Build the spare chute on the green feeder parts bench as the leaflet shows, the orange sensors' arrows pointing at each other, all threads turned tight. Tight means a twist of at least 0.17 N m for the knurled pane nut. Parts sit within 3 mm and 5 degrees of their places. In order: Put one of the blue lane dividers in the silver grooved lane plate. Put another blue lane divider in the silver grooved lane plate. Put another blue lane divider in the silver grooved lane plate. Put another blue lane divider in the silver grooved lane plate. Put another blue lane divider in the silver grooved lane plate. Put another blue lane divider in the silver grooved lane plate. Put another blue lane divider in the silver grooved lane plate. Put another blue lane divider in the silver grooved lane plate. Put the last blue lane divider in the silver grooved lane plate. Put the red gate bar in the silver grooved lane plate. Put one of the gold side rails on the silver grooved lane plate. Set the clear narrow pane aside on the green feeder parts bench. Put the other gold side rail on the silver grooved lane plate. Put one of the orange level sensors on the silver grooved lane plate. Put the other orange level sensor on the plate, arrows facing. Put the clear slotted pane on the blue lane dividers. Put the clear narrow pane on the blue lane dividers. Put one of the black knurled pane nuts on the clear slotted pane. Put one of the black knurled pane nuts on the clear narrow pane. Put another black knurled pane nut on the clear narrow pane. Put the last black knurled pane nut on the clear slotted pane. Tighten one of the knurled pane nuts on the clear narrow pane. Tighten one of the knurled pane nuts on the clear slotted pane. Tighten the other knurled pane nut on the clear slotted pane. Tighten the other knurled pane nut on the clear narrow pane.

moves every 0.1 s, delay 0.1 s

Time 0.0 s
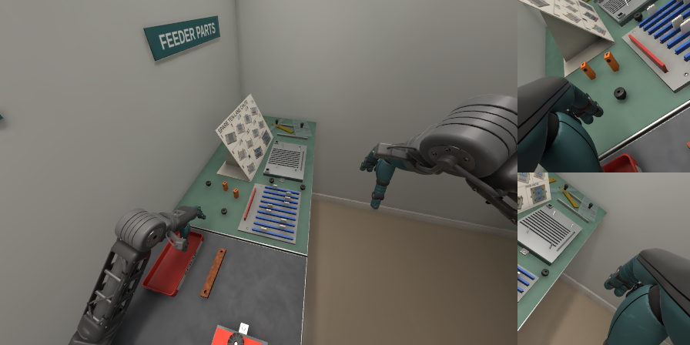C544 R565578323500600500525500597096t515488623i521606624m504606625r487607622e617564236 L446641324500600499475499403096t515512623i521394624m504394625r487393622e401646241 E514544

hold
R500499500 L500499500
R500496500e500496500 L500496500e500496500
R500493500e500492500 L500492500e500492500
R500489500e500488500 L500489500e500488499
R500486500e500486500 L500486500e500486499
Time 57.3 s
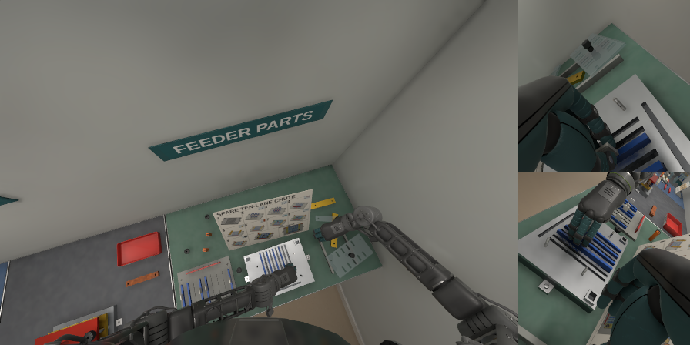C569 R576707260500600500407500463042t515519624i521575625m504576625r488576622e627612203 L535731217509599507405510470001t516460623i521444624m504444624r487447622e430641196 E500569

L499502501
hold
hold
hold
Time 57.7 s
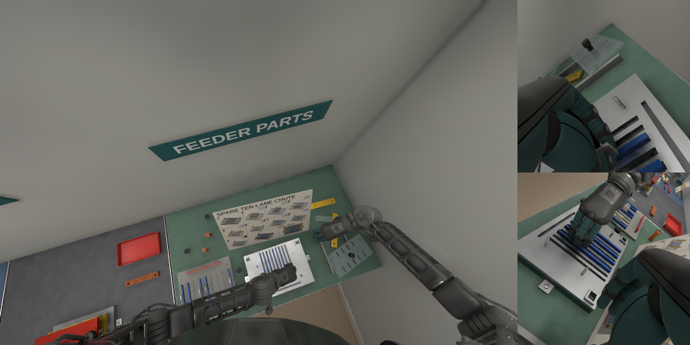C569 R576707260500600500407500463042t515519624i521575625m504576625r488576622e627612203 L535731218509599506405511470001t516459623i521444624m504443625r487447622e430641196 E500569

hold
Lt501495499i500504499m500502499
Lt499500500i500501500m500501500
Lt500502500i500498500m500498500r500498500
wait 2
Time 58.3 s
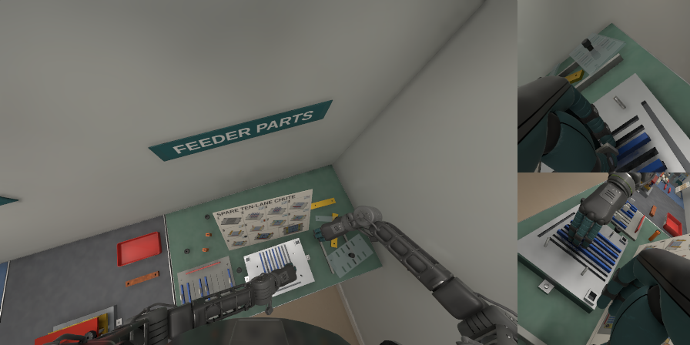C569 R576707260500600500407500463042t515519624i521575625m504576625r488576622e627612203 L535731218509599506405510470004t515462623i521442625m504442625r487446622e429641196 E500569

hold
hold
hold
L501486500
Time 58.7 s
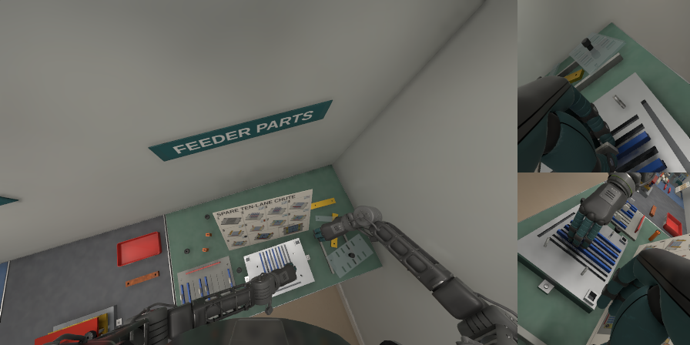C569 R576707260500600500407500463042t515519624i521575625m504576625r488576622e627612203 L535731218509599506405510470005t516462623i521442625m504441625r487445622e430641196 E500569

L499472499499500500500
L491463493499497500500
L480462487499493501500t500502500i500499500m500499500r500494500
L470463479499489502500t500504501
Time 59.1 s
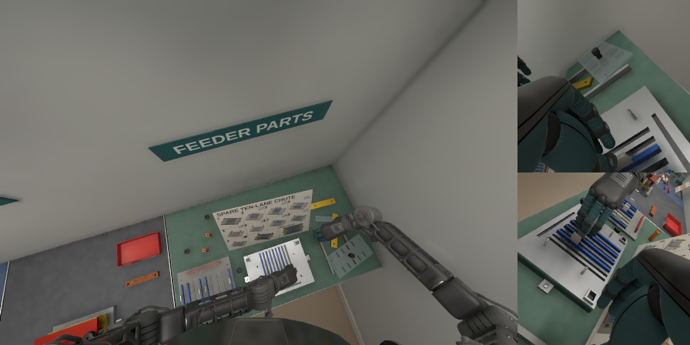C568 R576707260500600500407500463042t515519624i521575625m504576625r488576622e627612203 L530716214508600505407509464006t515463623i521442625m504441625r487442622e421639191 E500569

L463467477499487502500i500498500
L459471475499486502500t500503501i500499501m500499501e468472456
L458473475499487503500i500499501
L455477477499489503500
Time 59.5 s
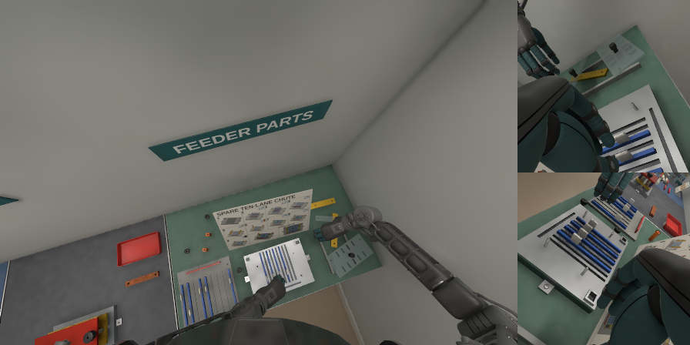C569 R576707260500600500407500463042t515519624i521575625m504576625r488576622e627612203 L513703204504600504415505447011t515466624i521440626m504440626r487439622e408628174 E500569

L453481477498491503500
L450486478498493502500
L449489480498495502500
L448494481499497503500
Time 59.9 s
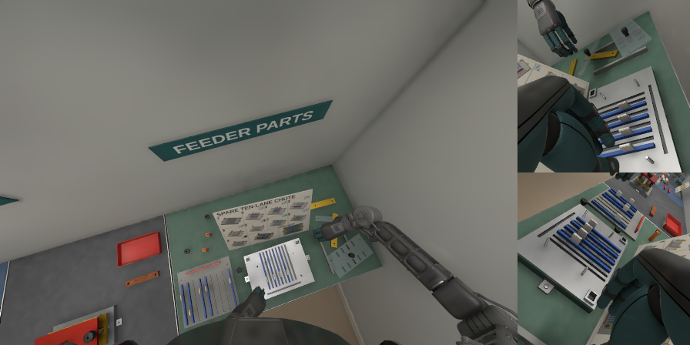C569 R576707260500600500407500463042t515519624i521575625m504576625r488576622e627612203 L494698196501600502420502440011t515466624i521440626m504440626r487439622e392612166 E500569

L447499483499499503500e464466506
L447505484498502502500
L446508487498504502500
L447512488498506503500
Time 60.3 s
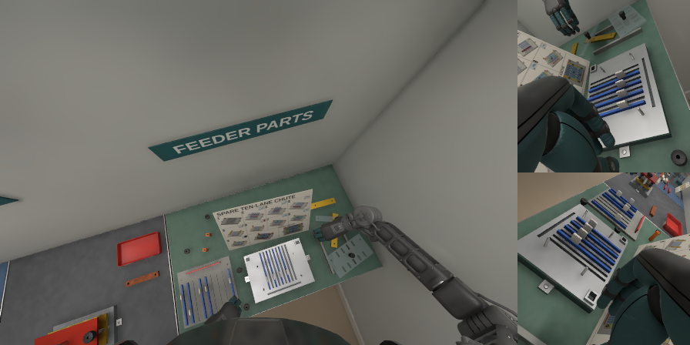C569 R576707260500600500407500463042t515519624i521575625m504576625r488576622e627612203 L472699190498600499419498441011t515466624i521440626m504440626r487439622e378598170 E500569

L447515489498507503500e474478527
L448519492498509502500e478483529
L448522493498510502500e484485522
L450525493499511502500e489488515
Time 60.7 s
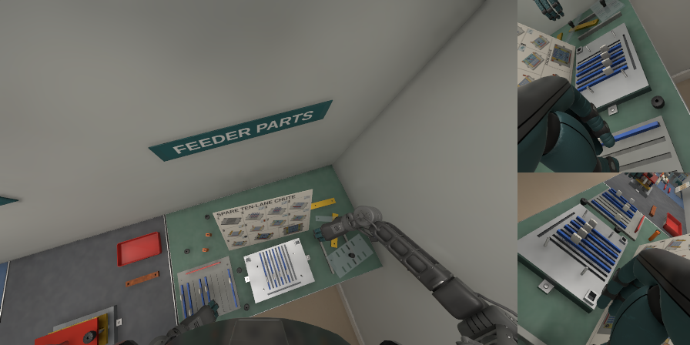C569 R576707260500600500407500463042t515519624i521575625m504576625r488576622e627612203 L450707186494600497413494451011t515466624i521440626m504440626r487439622e369590180 E500569

L450527494499512503500
L452529496499513503500e495499514
L457529496498511502500e497506517
L470531497499508501500
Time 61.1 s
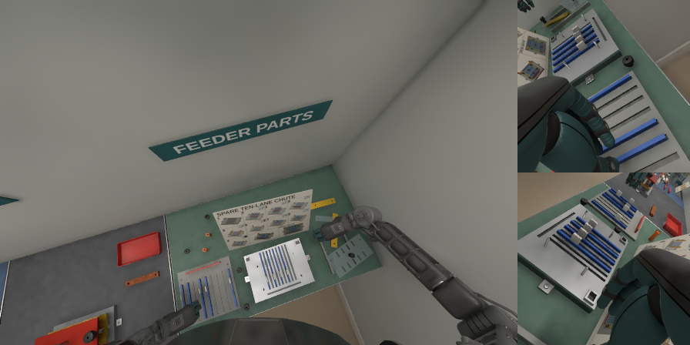C569 R576707260500600500407500463042t515519624i521575625m504576625r488576622e627612203 L430718184491600497406490467011t515466624i521440626m504440626r487439622e367590186 E500569

L484530498499504501500
L495519499
hold
L499501500500500500500
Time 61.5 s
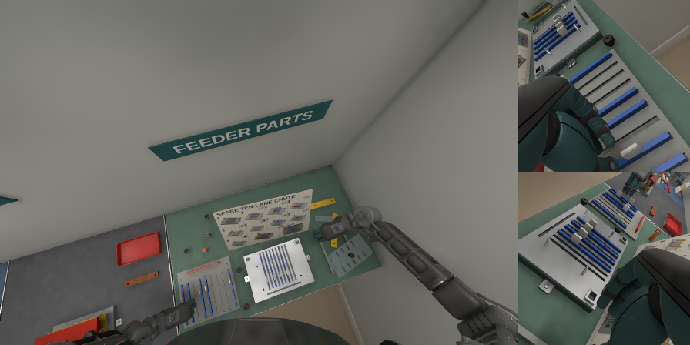C569 R576707260500600500407500463042t515519624i521575625m504576625r488576622e627612203 L426727184490599497405490471011t515466624i521440626m504440626r487439622e368595188 E500569

hold
hold
L503503495
L505508489
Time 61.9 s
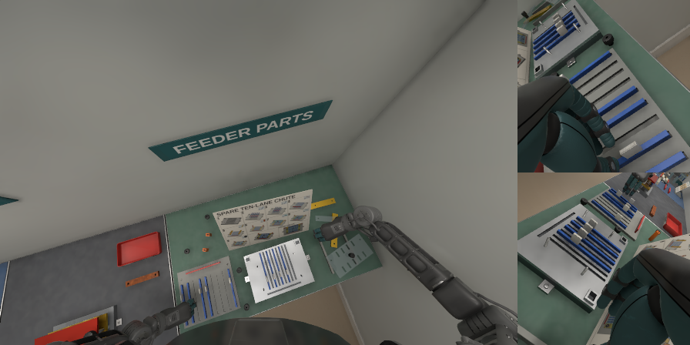C569 R576707260500600500407500463042t515519624i521575625m504576625r488576622e627612203 L426727183490599497405490471011t515466624i521440626m504440626r487439622e369596188 E500569

L506512488
L504513492
L502513496
L501512498
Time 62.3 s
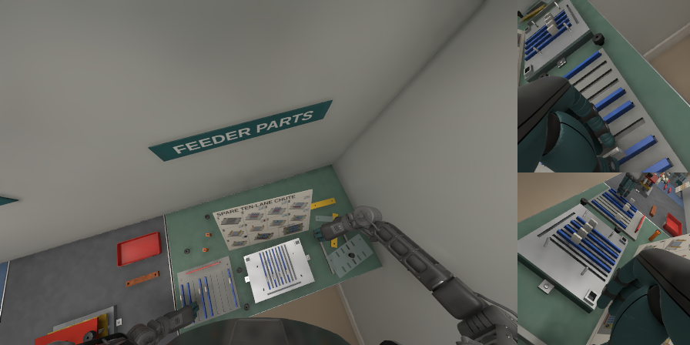C569 R576707260500600500407500463042t515519624i521575625m504576625r488576622e627612203 L428732179490599497405490471011t515466624i521440626m504440626r487439622e372600186 E500569

L500508500
hold
hold
hold
Lt500496501i500505500m500505500r500505500
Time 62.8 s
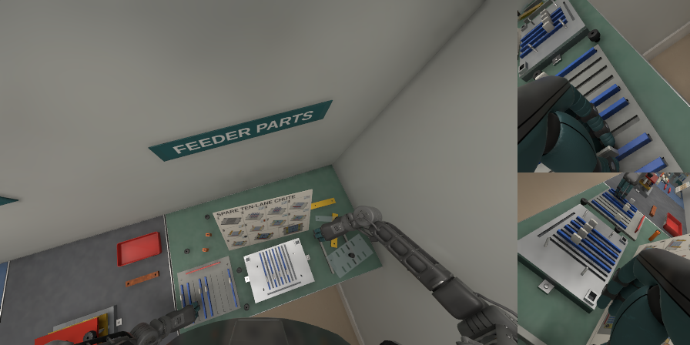C569 R576707260500600500407500463042t515519624i521575625m504576625r488576622e627612203 L428734179490599497405490471011t515466624i521440626m504440626r487439622e373602187 E500569

hold
Lt500498499i500502499m500501499
Lt500498500i500501500m500501500
L500496500i500501500m500501500
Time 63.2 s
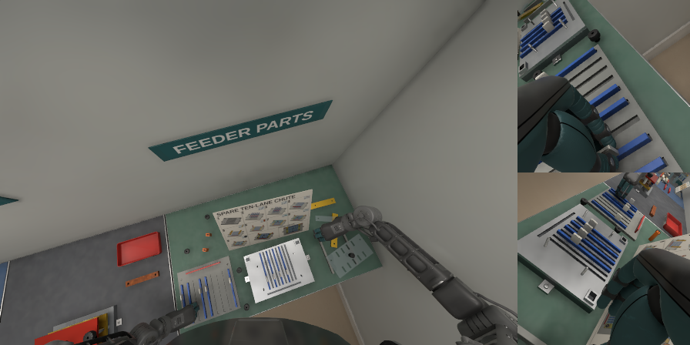C569 R576707260500600500407500463042t515519624i521575625m504576625r488576622e627612203 L428734179490599497405490471005t515463624i521443625m504443625r487444622e373602187 E500569

L500489500t500495498i500503499m500501499
L500479500t501488495i500507497m500504498r500506500
L500470499t501489496
L500467499t501490497i499506498
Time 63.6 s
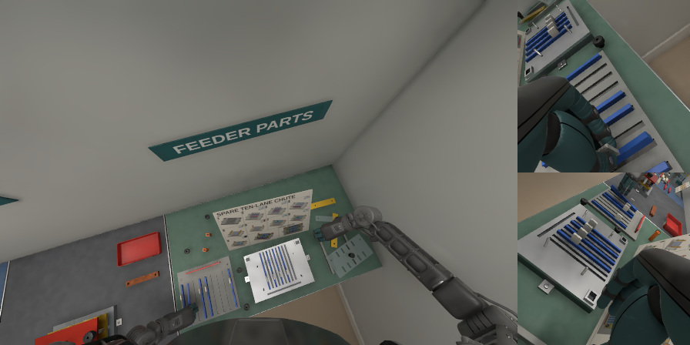C569 R576707260500600500407500463042t515519624i521575625m504576625r488576622e627612203 L428726179490599497405490471001t515461624i522445625m504444625r487448622e369596186 E500569

L500470500t501486495i499508497m501505498
L501479500t501487495
Lt501489496
L501498500501500499500t501490496i499507497m500504498
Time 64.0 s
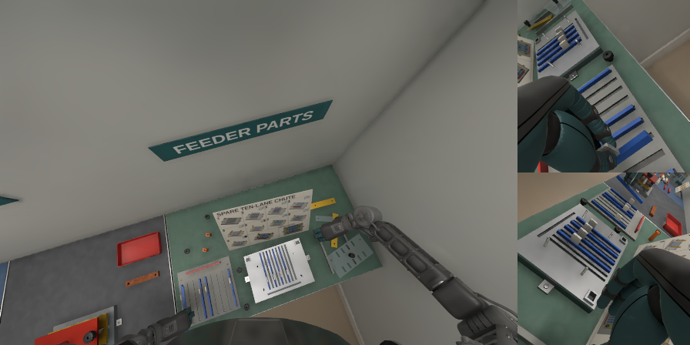C569 R576707260500600500407500463042t515519624i521575625m504576625r488576622e627612203 L428717179490599497405490471000t515460624i521445625m505444625r487450622e366588187 E500569

Lt501491497i499507498
hold
Lt501490497
L507500503t501491497i500506498
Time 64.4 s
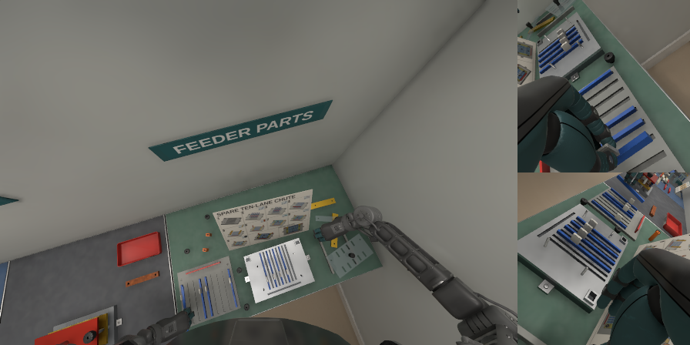C569 R576707260500600500407500463042t515519624i521575625m504576625r488576622e627612203 L428717179491600498405490471001t515461624i521445625m504444625r487450622e366589187 E500569

L520500508t501492498i500505498m500503499
L535500512501500499500t501494498i500504498
L545500515502500498500t500495498m500502499e510521497
L549500518503500498500t500497499i500502499m500501499
